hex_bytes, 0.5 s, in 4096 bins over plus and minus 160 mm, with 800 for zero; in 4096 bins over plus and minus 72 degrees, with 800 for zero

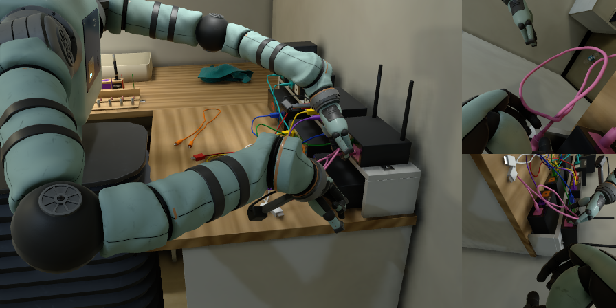R 179 410 594, 59 79 -18, 28 0 96, 8, tips 14 25 91, 15 54 92, 5 37 63. L 233 410 841, 30 95 -5, -18 11 98, 7, tips 14 -25 91, 15 -53 92, 5 -37 62. Base. Camera 531, -1 43 90, 100 2 0

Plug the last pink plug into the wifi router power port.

800800800800800800E62800800800800800800800800800800800800800800800FFF8017E1801817857805800800800800800800
